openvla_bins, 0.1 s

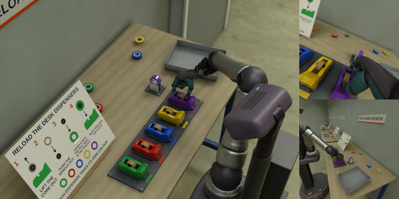R 137 -24 1949, -17 85 50, -87 -37 33, 24, tips 15 20 125, 16 74 125, 6 43 74, -10 40 66, -21 39 60. Base. Camera 1440, 0 -70 -72

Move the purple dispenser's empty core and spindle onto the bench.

128 129 129 128 128 128 63 128 128 128 128 128 128 128 128 128 128 128 128 128 128 128 128 128 128
